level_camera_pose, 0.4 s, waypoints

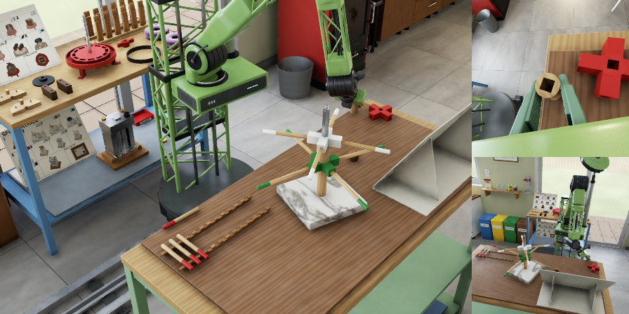R 413 1112 1883, 35 71 61, 87 0 -50, 29. Base. Camera 1972, -2 58 81, 100 4 0
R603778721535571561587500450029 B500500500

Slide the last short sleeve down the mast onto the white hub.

R603777721535571561587500450000
